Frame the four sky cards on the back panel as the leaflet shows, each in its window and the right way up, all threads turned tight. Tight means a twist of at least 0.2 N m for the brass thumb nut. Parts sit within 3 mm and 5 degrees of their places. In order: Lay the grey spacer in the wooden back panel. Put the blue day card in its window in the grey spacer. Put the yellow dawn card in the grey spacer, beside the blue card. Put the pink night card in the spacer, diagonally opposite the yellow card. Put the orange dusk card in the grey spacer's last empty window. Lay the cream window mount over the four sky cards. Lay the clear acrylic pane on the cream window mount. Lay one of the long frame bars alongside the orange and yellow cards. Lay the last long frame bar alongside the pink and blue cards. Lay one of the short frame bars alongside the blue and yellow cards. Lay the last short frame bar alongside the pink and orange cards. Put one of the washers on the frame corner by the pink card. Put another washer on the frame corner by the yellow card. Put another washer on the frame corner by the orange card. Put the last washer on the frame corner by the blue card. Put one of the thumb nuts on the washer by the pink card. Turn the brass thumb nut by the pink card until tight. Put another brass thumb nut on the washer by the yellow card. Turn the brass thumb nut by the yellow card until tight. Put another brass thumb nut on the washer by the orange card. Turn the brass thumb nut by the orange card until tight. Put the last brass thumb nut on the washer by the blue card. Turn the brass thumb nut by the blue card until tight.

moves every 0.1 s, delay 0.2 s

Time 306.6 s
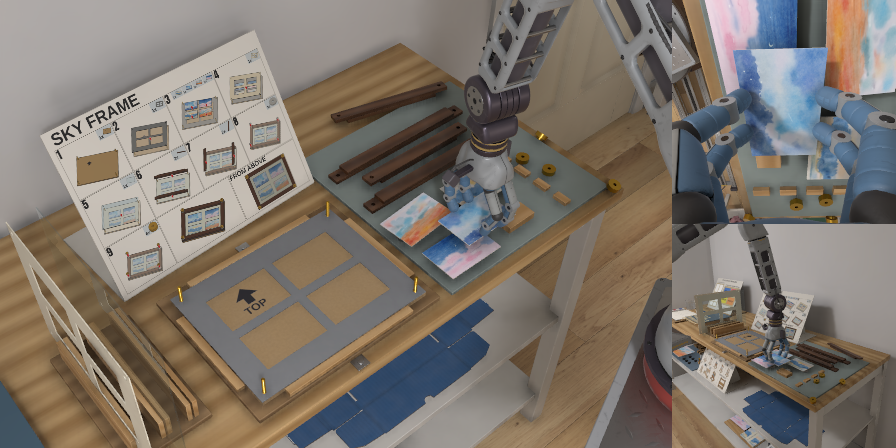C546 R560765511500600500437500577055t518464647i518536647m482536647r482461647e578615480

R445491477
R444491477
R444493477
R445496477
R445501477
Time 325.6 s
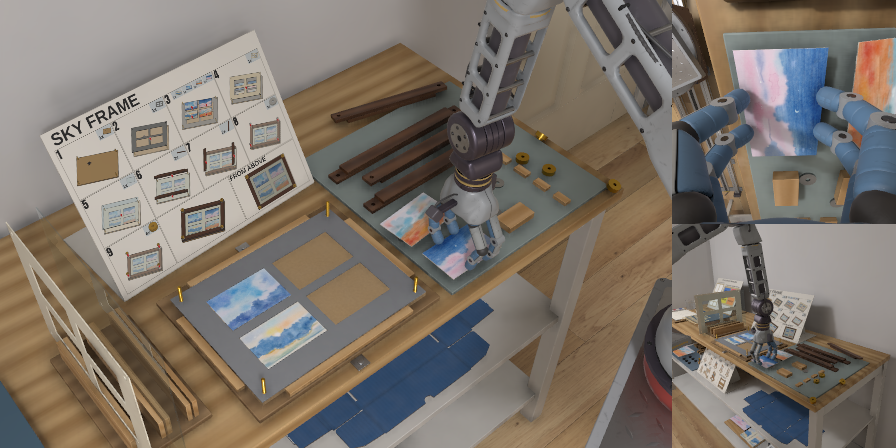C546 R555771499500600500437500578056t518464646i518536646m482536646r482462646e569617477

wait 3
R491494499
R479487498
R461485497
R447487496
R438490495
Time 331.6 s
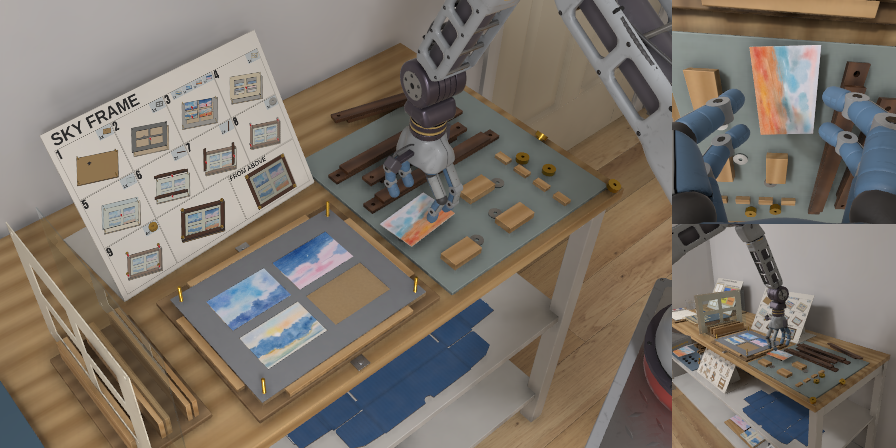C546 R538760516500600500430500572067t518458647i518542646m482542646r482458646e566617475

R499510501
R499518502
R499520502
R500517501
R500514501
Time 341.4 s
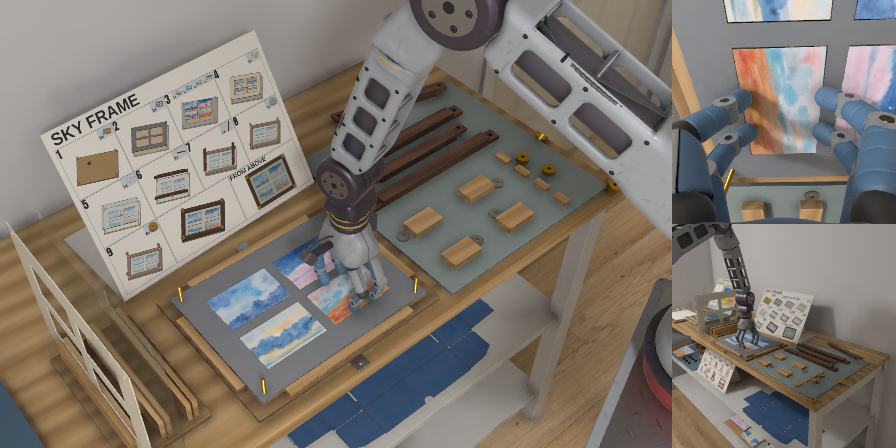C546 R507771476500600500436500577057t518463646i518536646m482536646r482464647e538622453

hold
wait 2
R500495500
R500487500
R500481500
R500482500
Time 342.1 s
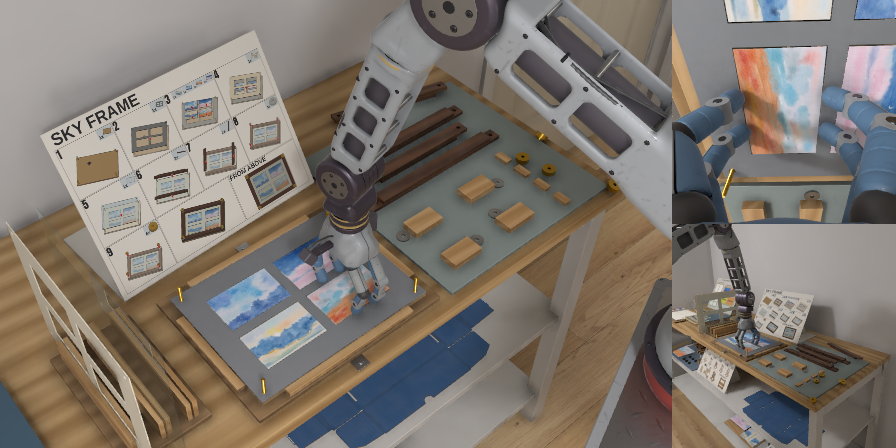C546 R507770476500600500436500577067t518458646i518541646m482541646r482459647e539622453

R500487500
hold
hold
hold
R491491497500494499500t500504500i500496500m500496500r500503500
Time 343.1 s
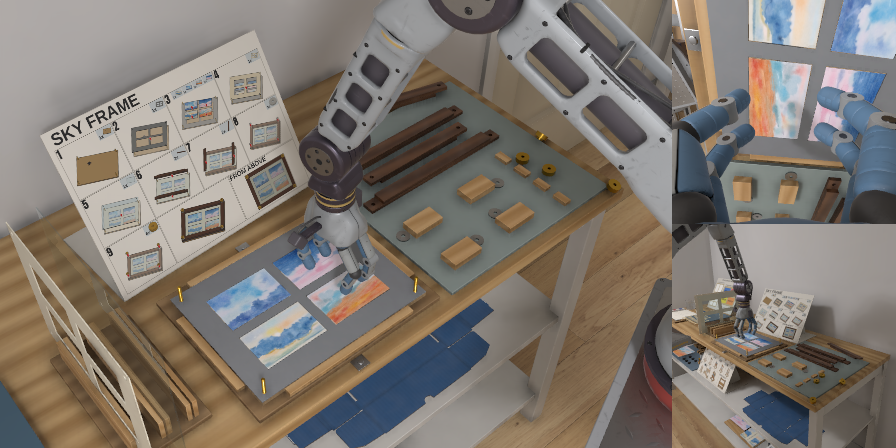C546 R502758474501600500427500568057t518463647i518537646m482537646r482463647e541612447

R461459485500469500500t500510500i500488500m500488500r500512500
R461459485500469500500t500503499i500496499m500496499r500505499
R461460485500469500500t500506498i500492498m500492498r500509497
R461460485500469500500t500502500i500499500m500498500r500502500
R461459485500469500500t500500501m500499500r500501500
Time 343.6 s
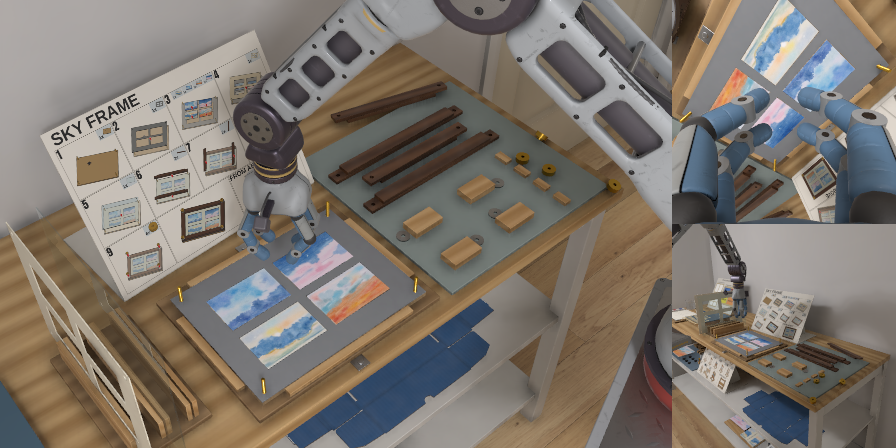C546 R479734465500600501401500513023t518481646i518519646m482519646r482481647e540605435

R461460485500469500500t500503500i500495499m500495499r500505499
R463461486500470500500t500501501i500499501m500500501r500500501
R466464487500473500500t500502499i500497499m500497499r500503499
R473472490499479500500t500499500i500502501m500502501r500497501
R482482493499486500500t500499500
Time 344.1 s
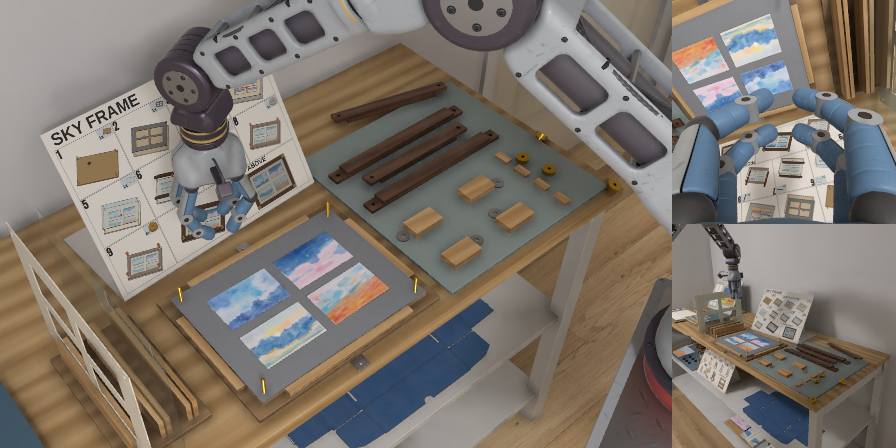C546 R461714458500600501408500461016t518484646i518515645m482515645r482486645e537605427

R491492497500493500500t500499501
hold
R500500500
hold
B501501500
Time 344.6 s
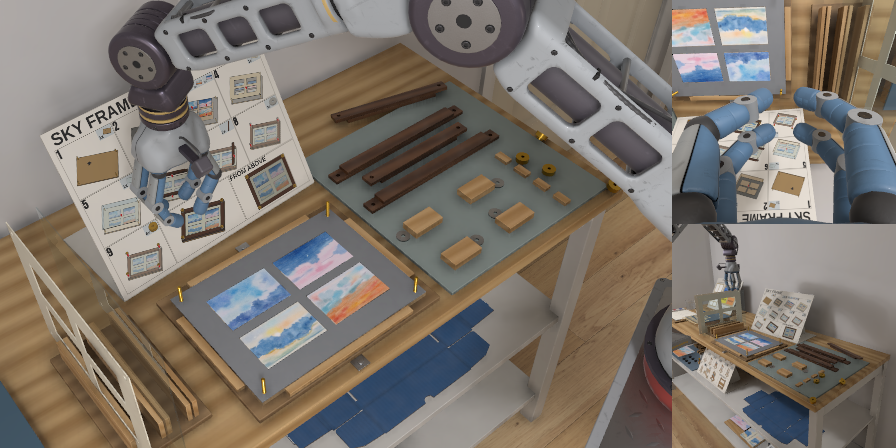C546 R450703454500600501423500437017t518483647i518517646m482516646r482484646e534607425

B503507500
B507520500
B512534500
B517546500
B520553500
R499500500 B521556500
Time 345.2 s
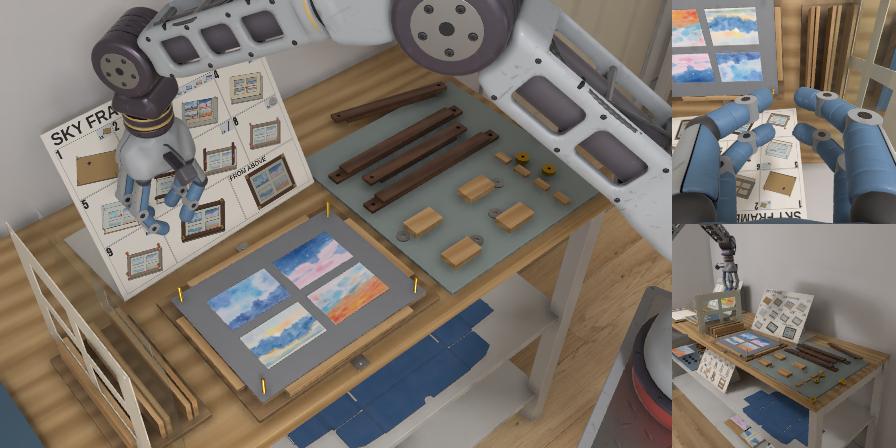C546 R444703449500600500422500437017t518483647i518517646m482516646r482483646e528607420

B520555500
B518549500
B514539500
B509526500
B505512500
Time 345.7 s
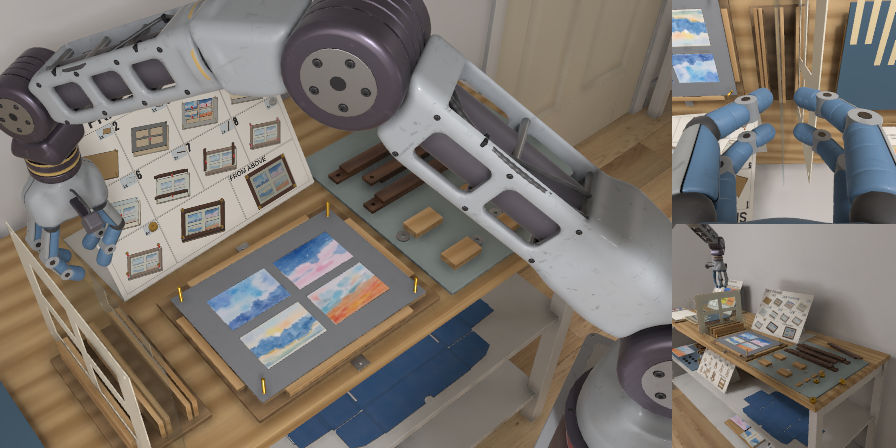C546 R420703429500600501422500437017t518483647i518517646m482516646r482483646e504607401

hold
hold
hold
hold
hold
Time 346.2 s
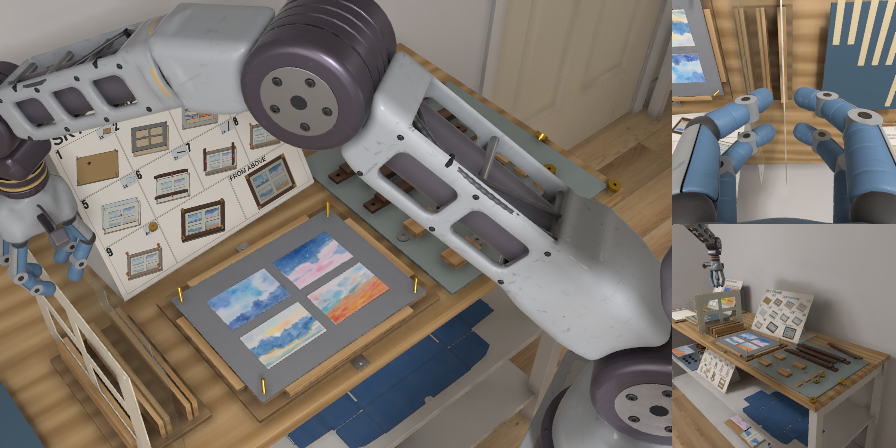C546 R414703425500600501422500437017t518483647i518517646m482516646r482483646e499607396

R502508500
R503516499
R502518499
R501515499
R501514500
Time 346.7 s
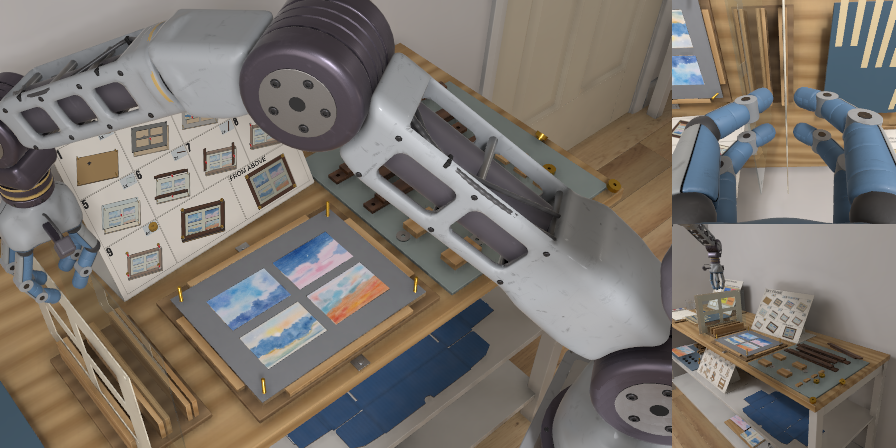C546 R415708425500600500422500437017t518483647i518517646m482516646r482483646e498608397

R501514500
R500514500499500500500
R500512500
R500507501500500500500
R500502500
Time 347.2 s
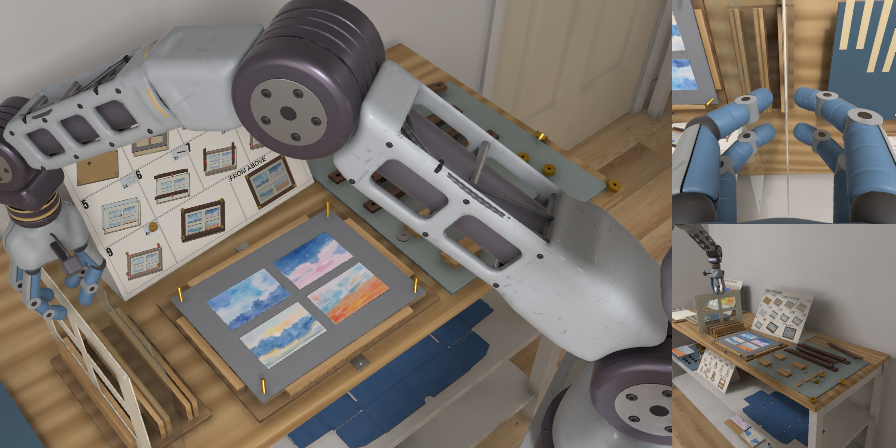C546 R416714424500600500422500437017t518483647i518517646m482516646r482483646e496610397

hold
hold
Rt500502500i500499500m500499500r500501500
Rt500505500i500496500m500496500r500504500
Rt500505500
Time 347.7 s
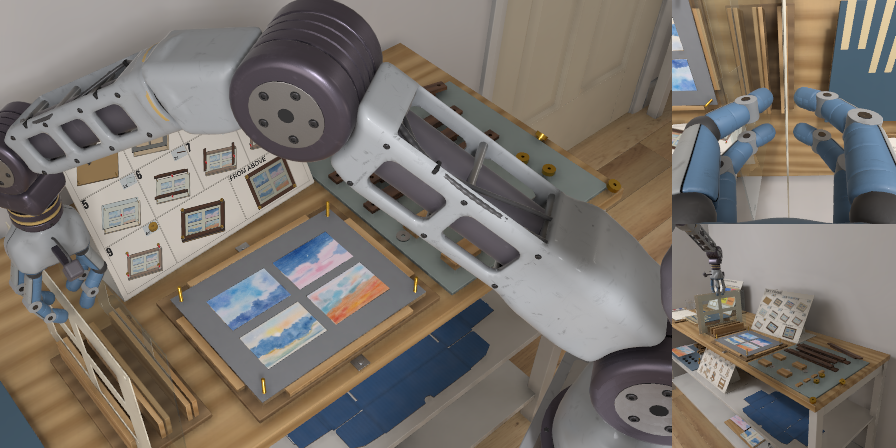C546 R416716424500600500422500437017t518483647i518517646m482516646r482483646e496611397

Rt500505500i500495500m500496500r500504500
Rt500505500i500495500m500496500r500504500
Rt500505500i500495500m500496500r500504500
Rt500505500i500495500m500496500r500504500
Rt500504500i500495500m500496500r500505500
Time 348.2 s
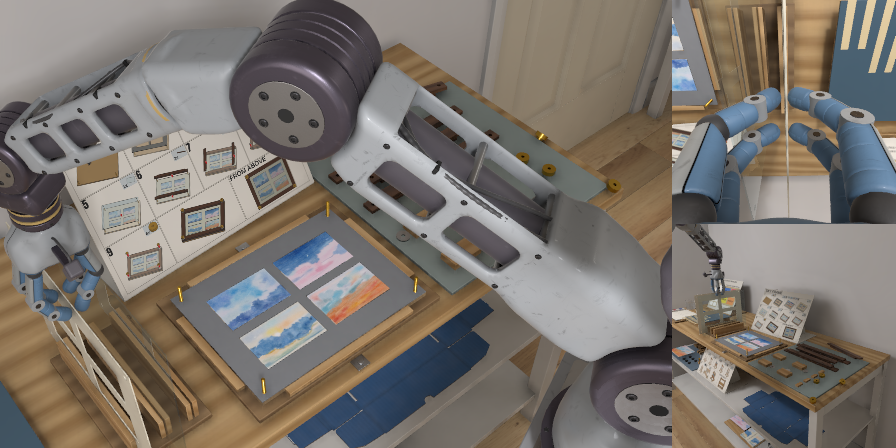C546 R416716424500600500422500437003t518491647i518511647m482511646r482489646e496611397

Rt500501500i500499500m500495500r500505500
Rt500503499i500498499m500499500r500501500
Rt500515493i500481490m500482491r500516491
Rt500526484i500465477m500467478r500532478
Rt500532477i500457466m500458467r500540468
Ri500458467m500459468r500538470
Rr500537471
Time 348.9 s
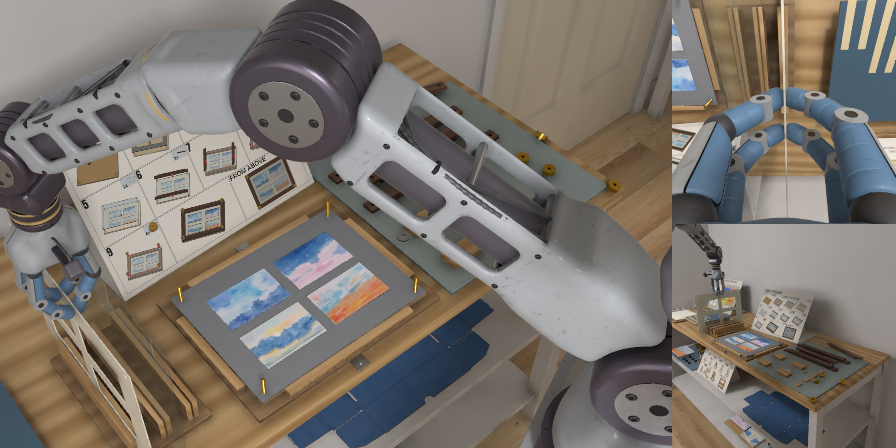C546 R416716424500600500422500437000t518496646i518507646m482507646r482495645e496611397

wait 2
R500490500
R500480500
R500473500
R500471500
R500465500
R500458500
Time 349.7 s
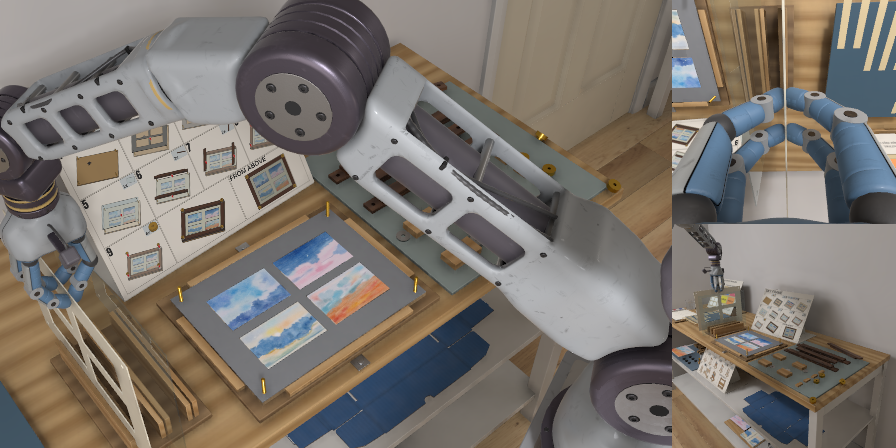C546 R416711424500600500423500437000t518496646i518507646m482506646r482496645e498608397

R500453500
R500449500
R500449501
R500449501
R500450500
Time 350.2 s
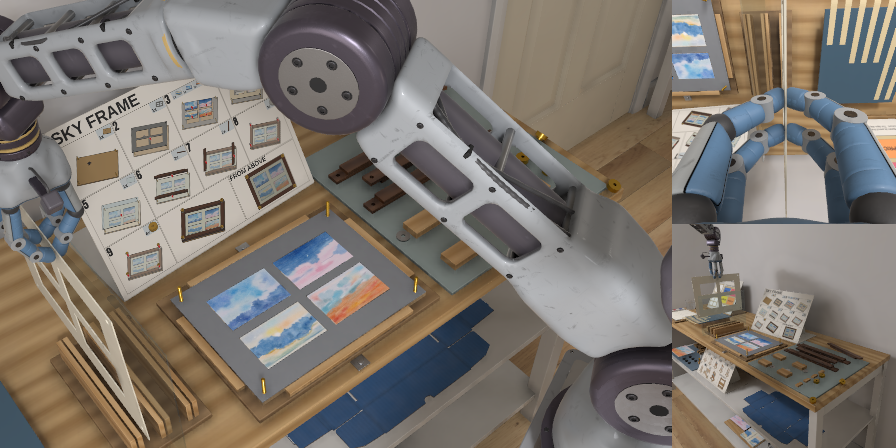C546 R416686424500600500422500437000t518496646i518507646m482506646r482496645e503601395

R499449500
R499452500
R500456500
R500467500
R500478500
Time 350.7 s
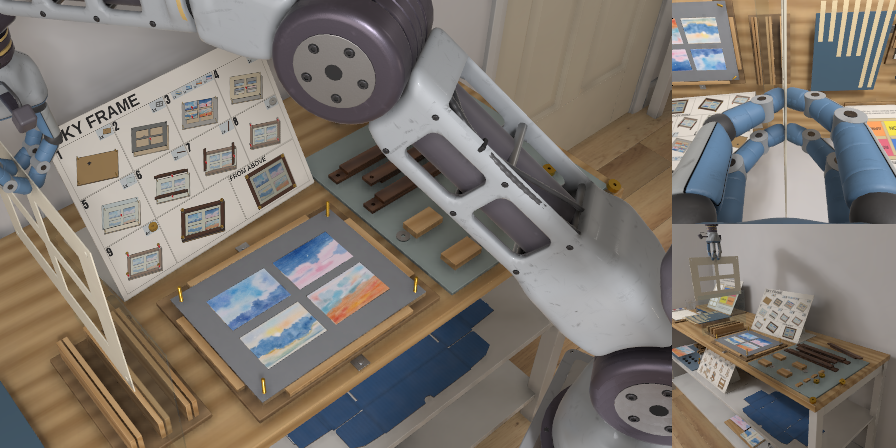C546 R416659425500600500422500437000t518496646i518507646m482506646r482496645e505598394

R500489500
R500496500
hold
hold
B499499500
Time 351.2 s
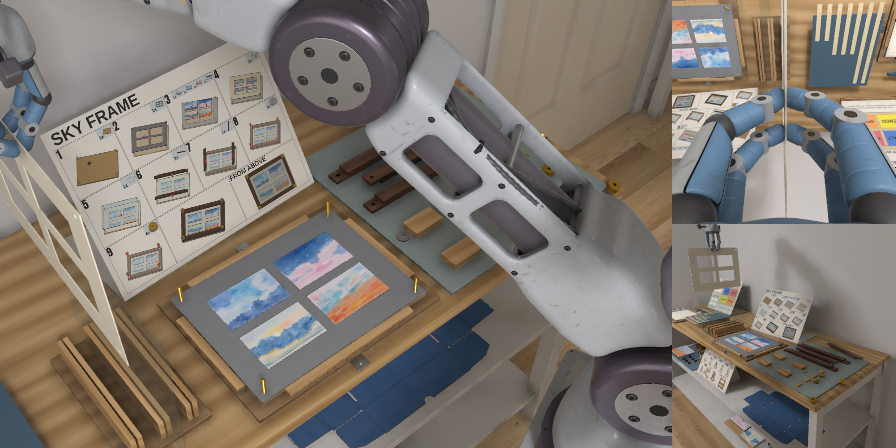C546 R416649424500600500422500437000t518496646i518507646m482506646r482496645e504599394

B497492500
Ri500458466m500460467r500537472 B493480500
B487466500
B483454500
B481447500
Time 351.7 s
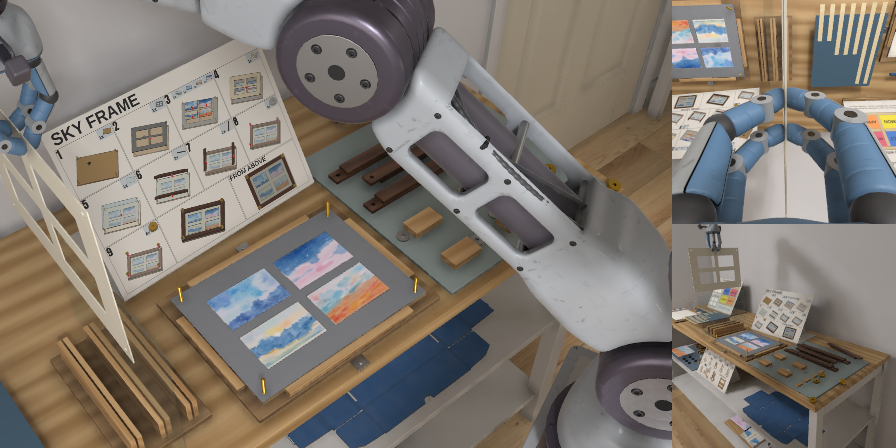C546 R417649426500600500423500437000t518496646i518507646m482506646r482496645e507599397

B480444500
B480446501
B481451500
B485460500
B490472500
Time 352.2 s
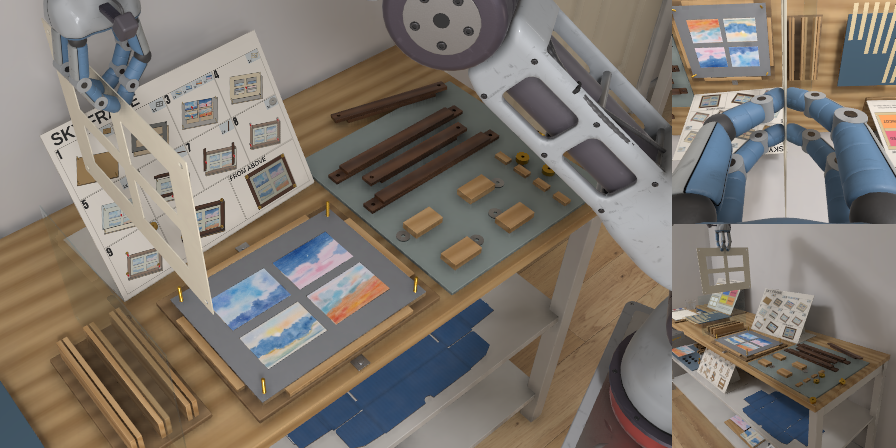C546 R441649445500600500422500437000t518496646i518507646m482506645r482495645e530599415

B495487500
hold
hold
R506508502501495500500 B500499500
R514518504503489500500
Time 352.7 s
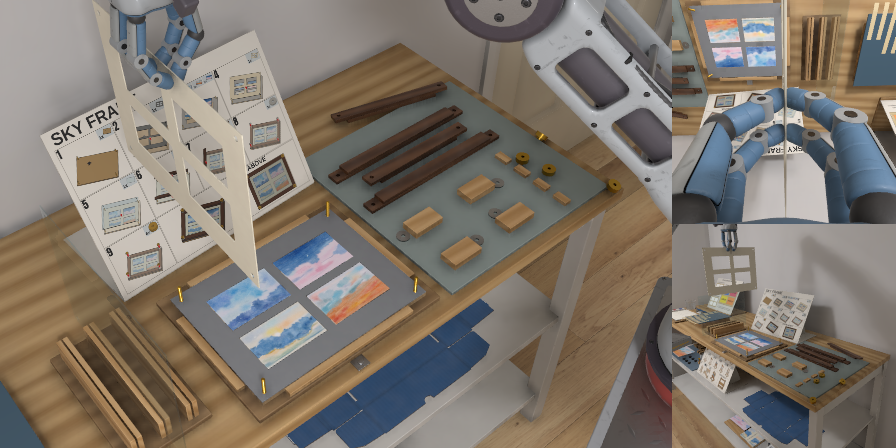C546 R452649454500600500422500437000t518496646i518507646m482506645r482495645e541599424

R522527506505483501500
R525534506506478501500
R528538507506476501500
R528539508506475501500
R529538507507475501500
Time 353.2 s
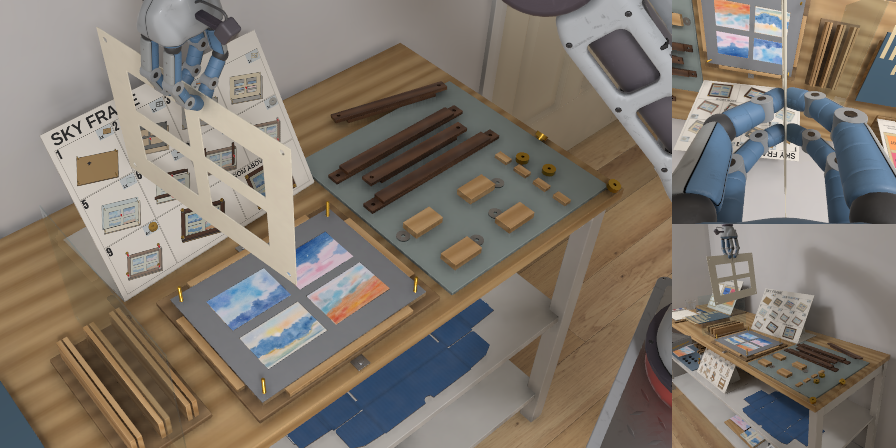C546 R458658456499600505436503423000t518496646i518507646m482506645r482495645e550590422

R529538508507476501500t500530479m500460468r500536473
R529539507507476501500
R529539507507476501500
R528537506508476501500
R525535506509478501500
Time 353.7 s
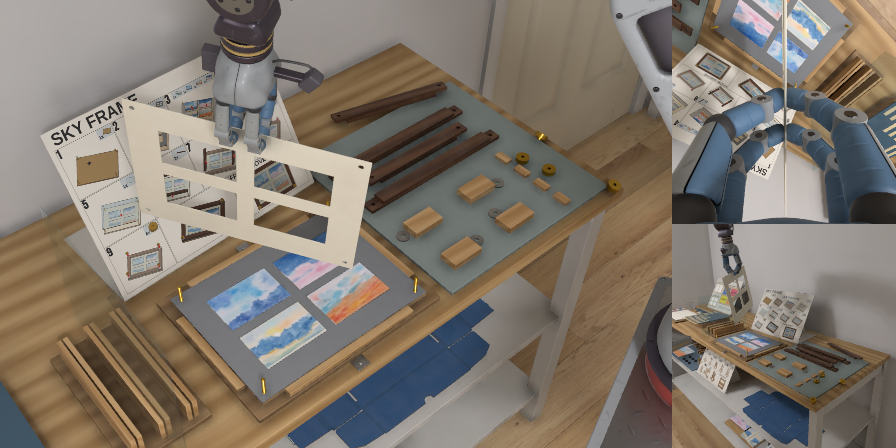C546 R475681461491598516480514403000t518496646i518507646m482506645r482495645e561581420

R521532505512480502500
R518528504514481502500
R513521501513485502500
R508516499511489502500
R506513499511491502500
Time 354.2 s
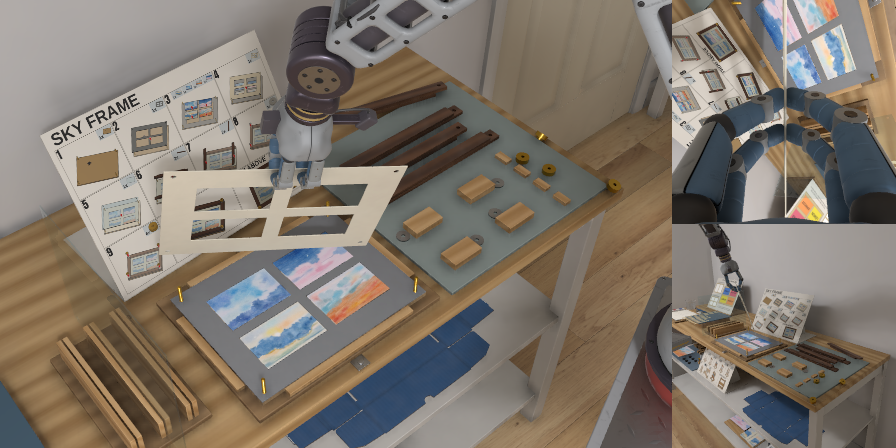C546 R487699465480594529519533407000t518496646i518507646m482506645r482495645e566579419

R506512500511492502500
R505511500510493502500
R505511500510493502500
R505511500510492502500
R506512500510492503500
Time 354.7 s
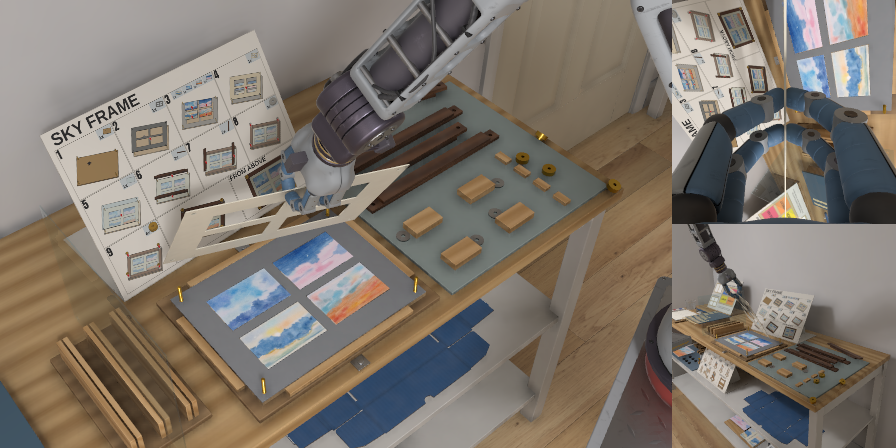C546 R491707465471586543532551420000t518496646i518507646m482506645r482495645e564579418

R506515500512492503500
R506516499513491504500
R506521498515492505500
R507529496517494509500
R507538493519495512500
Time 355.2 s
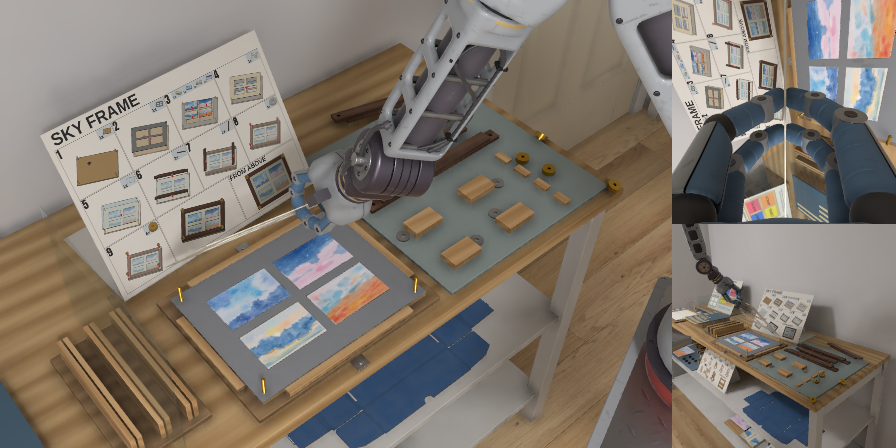C546 R493714465459574554540567438000t518496646i518507646m482506645r482495645e559583418

R509541489519497513500
R510541486518499514500
R514541483517500514500
R517542481516500513500
R517542480516501513500
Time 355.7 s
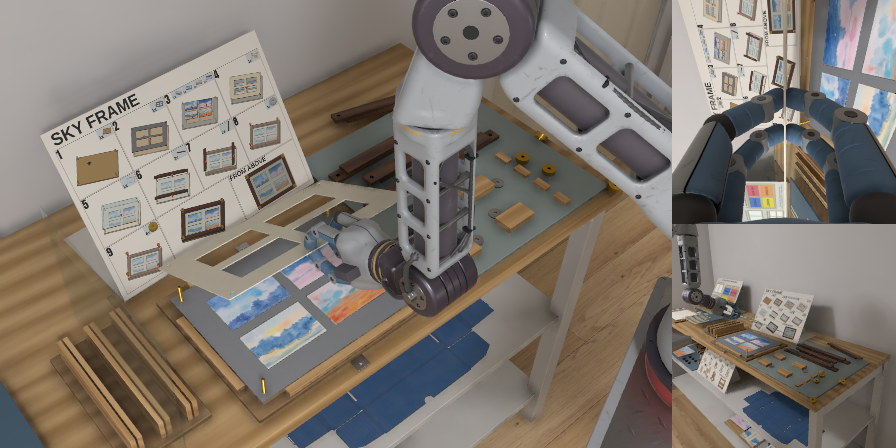C546 R497732461443544570528590466000t518496646i518507646m482506645r482495645e530610419

R516540481515501512500
R512531486512500509500
R508521492508500507500
R504511497505500504500
R501504499
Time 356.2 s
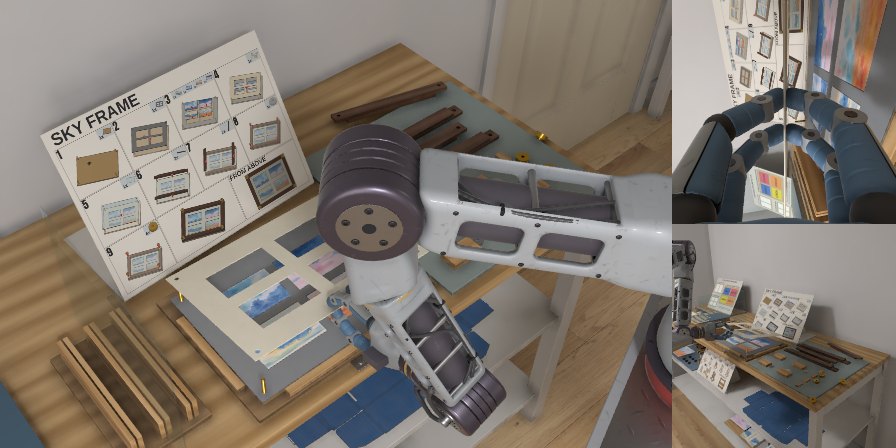C546 R505752451437512577508599491000t518496646i518507646m482506645r482495645e511656406

hold
hold
R500500500
R500501500
R500506500
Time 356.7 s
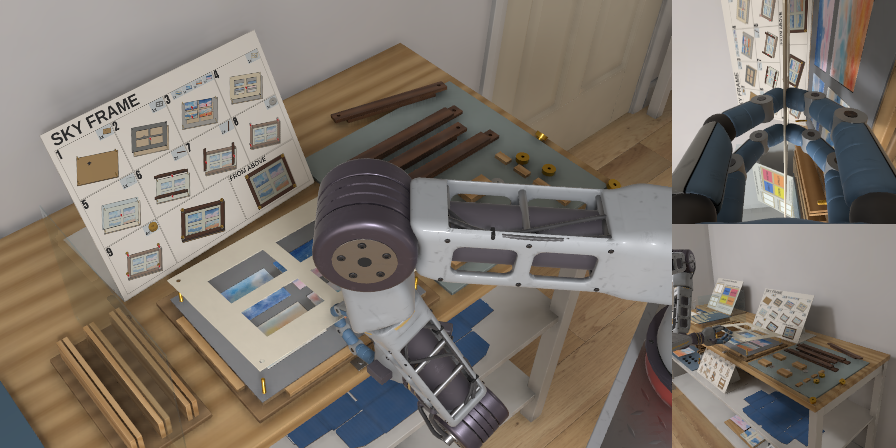C546 R506754451437507577504600495000t518496646i518507646m482506645r482495645e510663405

R500511500
R499512500501500499500t500530478r500536474
R499511500
R500509500
R500508500
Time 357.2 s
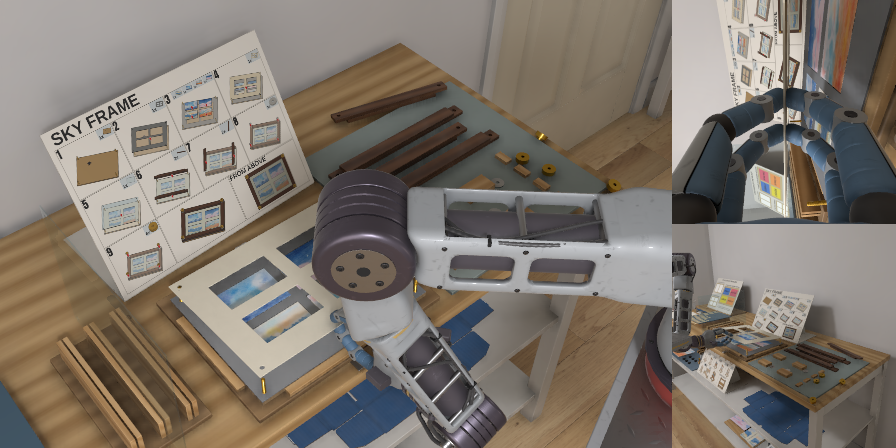C546 R506759451437507577505600496000t519496646i518507646m482506645r482495645e510667405

R500505500
hold
hold
R500500501
hold
R499500502
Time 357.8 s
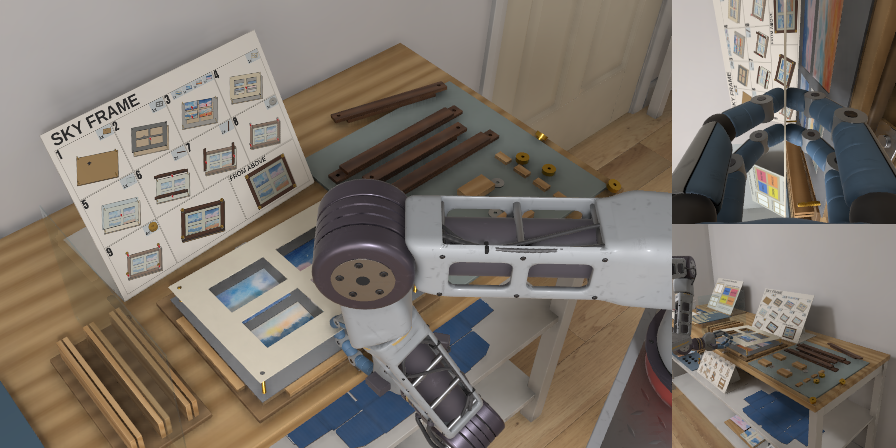C546 R506761451437507577505600496000t519496646i518507646m482506645r482495645e510670405

R498500502
R498500502
R498500502499500500500
R498500502
R499500502
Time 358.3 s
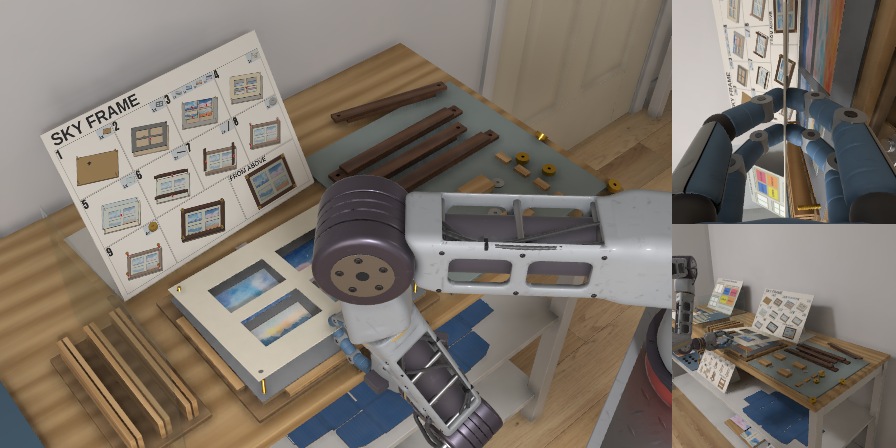C546 R505762451437507577505600496000t519496646i518507646m482506645r482495645e510670406

R500500500
hold
hold
hold
hold
hold
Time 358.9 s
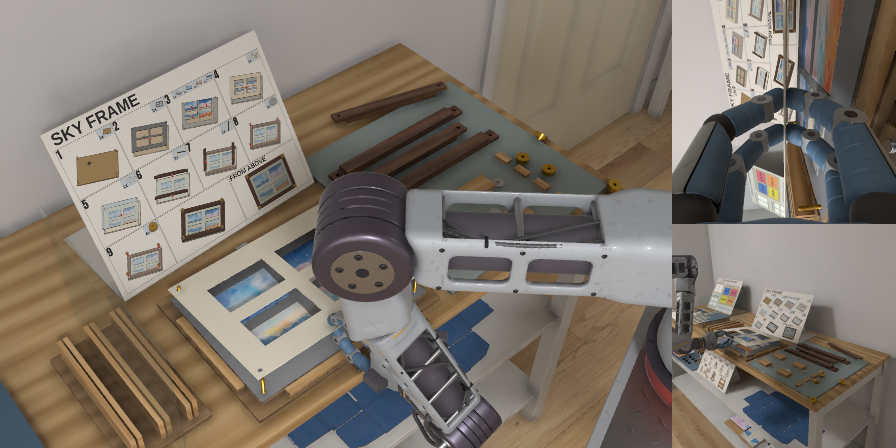C546 R505762452437507577505600495000t519496646i518507646m482506645r482495645e510669407

R500500500499500499500
R501502499496500496500
R502503499493500494500
R502504498492500494500
R502505498494501495500
R502505498495500496500
R502505498495500495500
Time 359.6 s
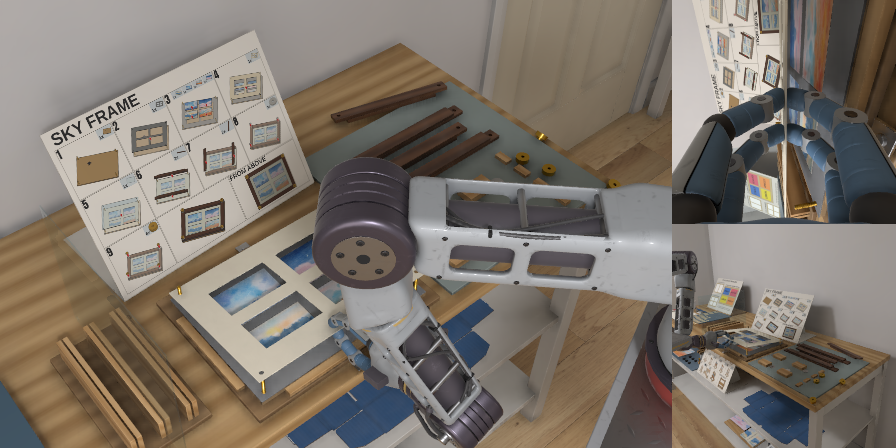C546 R505763452438518576512598487000t519496646i518507646m482506645r482495645e510664407

R502505498493500494500
R501504498492500493500
R501503499490500492500i500457465m500459467r500535475
R501504499489500491500
R501503499491500493500
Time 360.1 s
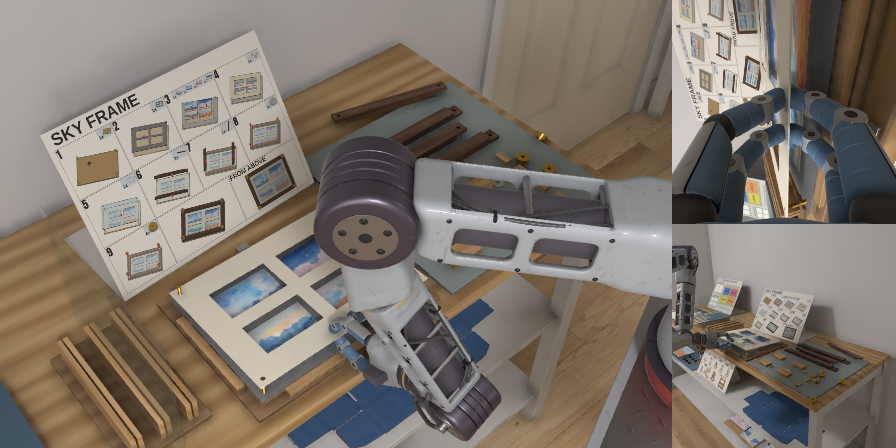C546 R506766451440532574521595477000t519497646i518507646m482506646r482496645e511657409

R502502498495500496500
R502501498t500529480m500458465
hold
hold
Rt500516491i500474485m500475485r500519489
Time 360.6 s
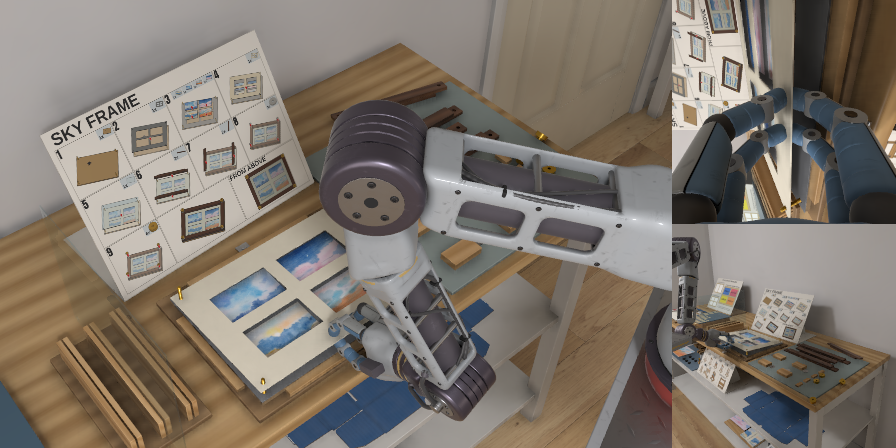C546 R505768452443544569529590467000t519497646i518507647m482507646r482496645e512650413

R502499498t500501500i500499500m500499500r500501500
R503498497499501499500t500499500i500501500m500501500r500499500
R504498496
R505498494t500500499i500500499m500500499
R505498494t500500499r500500499
R505499493t500496499i500503499m500504499r500495500
R505499493t500492500i500505499m500505499r500492500
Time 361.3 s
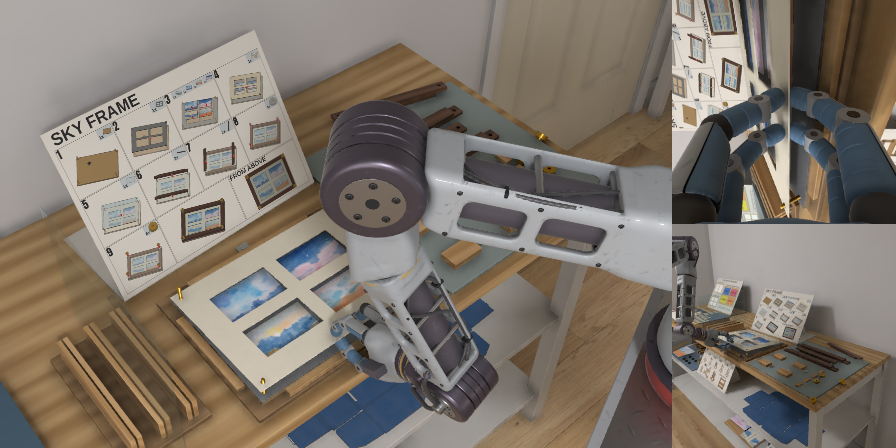C546 R507767450444545569529589466001t519494646i518510647m482510647r482493646e512649411

R506498492t500493501i500504500r500493501
R507497492i500502500m500502500r500497501
Rr500499501
R501499499
hold
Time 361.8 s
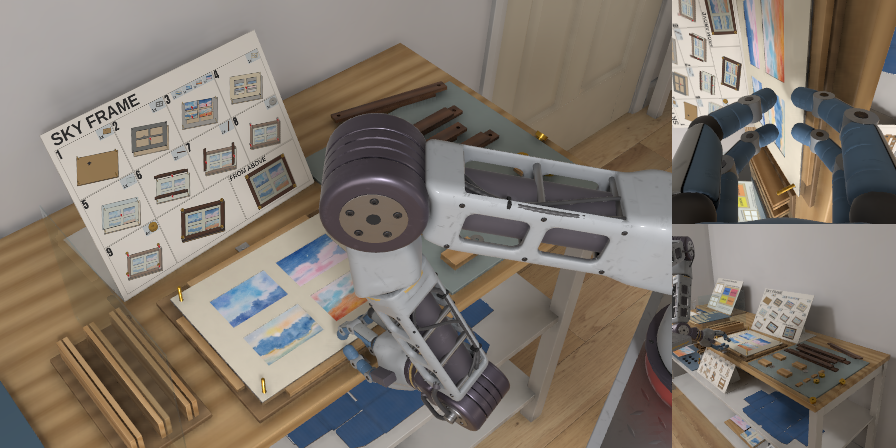C546 R510766446444545569530589465012t519486646i518514647m482515646r482486646e512649405

Rm500499500
R500498500499500500500t500498500i500502500m500502500r500498500
R501489501496501498500t500497500r500497500
R501480504492502497500i500502500
R498474512487505496500
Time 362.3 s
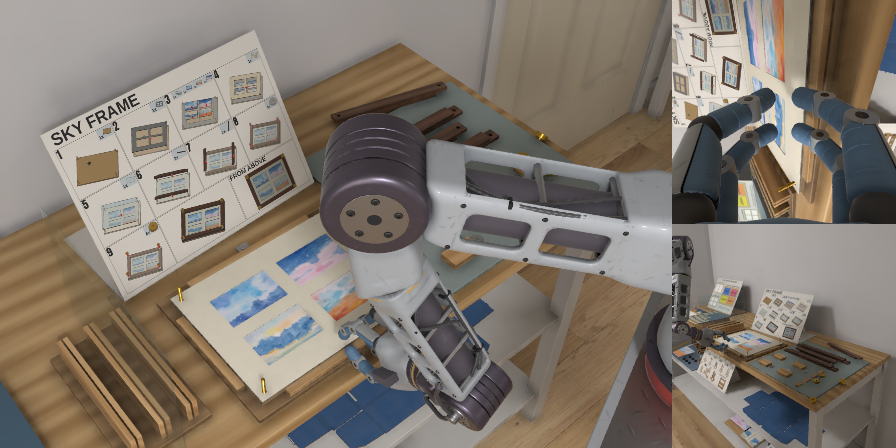C546 R510765446444546569530589464014t519485646i518515647m482515646r482485646e512648405

R495473521483507495500
R493473526480508495500
R492475527479509495500
R490475525480510495500
R488476521481511495500
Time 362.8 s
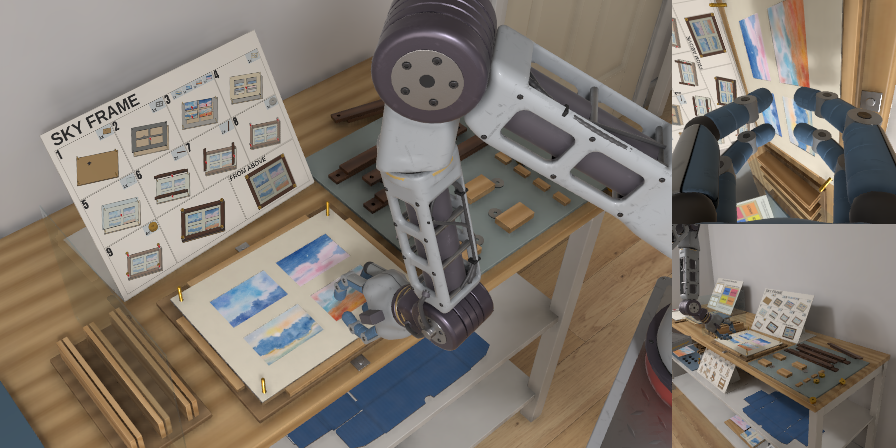C546 R508752455456568558530572438018t519483647i518517647m482517646r482483646e525618419

R484477516483512496500
R480478511484512497500
R478481503488511498500
R480486497492510499500
R481489495494509500500
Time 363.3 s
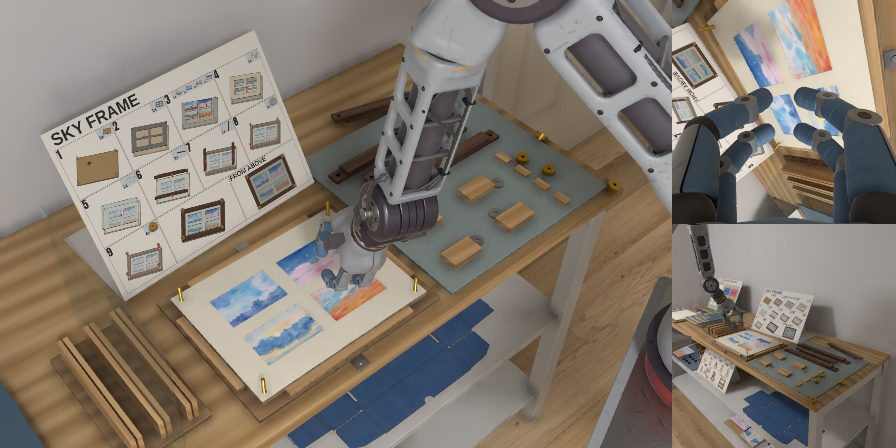C546 R501740464471587541518547414018t519483647i518517647m482517646r482483646e545597428

R481489496495509500500
R481489495495509500500
R480489494495509500500
R479489493495510500500
R477489491495510499500
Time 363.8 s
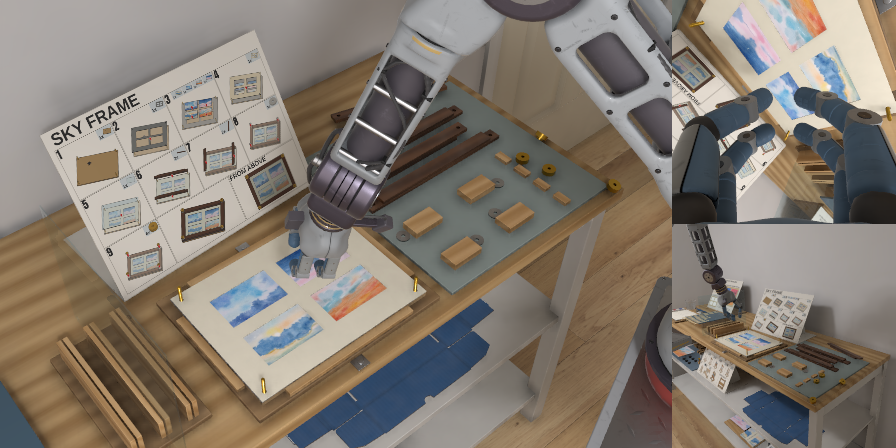C546 R491735461478590536505538408018t519483647i518517647m482517646r482483646e546594424

R477489491495510499500
R474487491494512499500
R463481487492517500500
R452475483490522500500
R448473480489524499500
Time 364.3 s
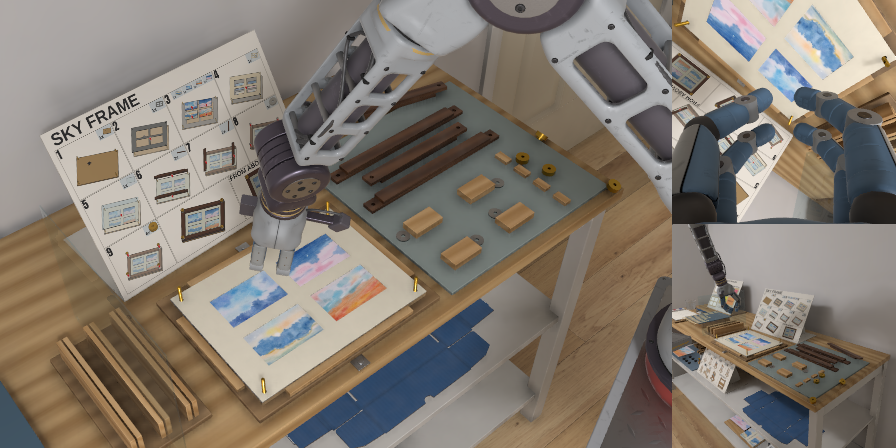C546 R477727456486594530484528405018t519483647i518517647m482517646r482483646e544595420

R448474480488524499500
R448473480488524499500
R448473481489524500500
R449475482489523500500
R454477484490521500500
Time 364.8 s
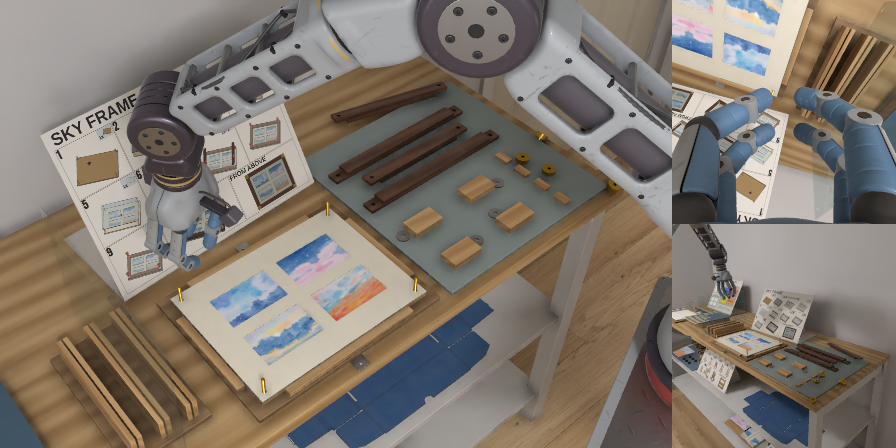C546 R450713445497599513444510417018t519483647i518517647m482517646r482483646e534604418

R465483488492516500500
R478489492495510500500
R490495498
R497499500
hold
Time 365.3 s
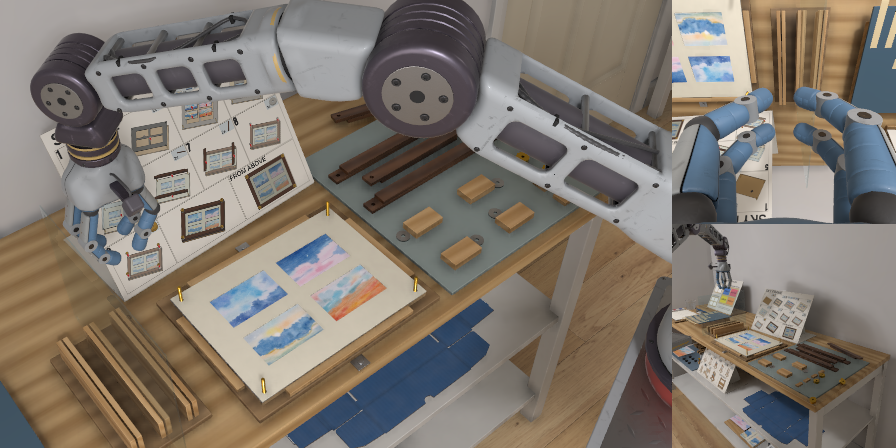C546 R432704437500600500423500436018t519483647i518517647m482517646r482483646e523622418

hold
R500500500
hold
B502505500
B506516500
B509524500
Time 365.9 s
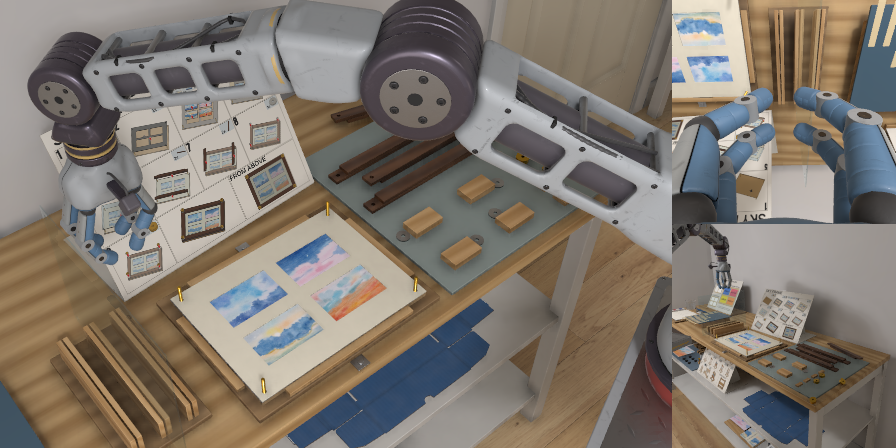C546 R431703437500600500423500436018t519483647i518517647m482517646r482483646e523623419

B509523500
B504512500
hold
hold
hold
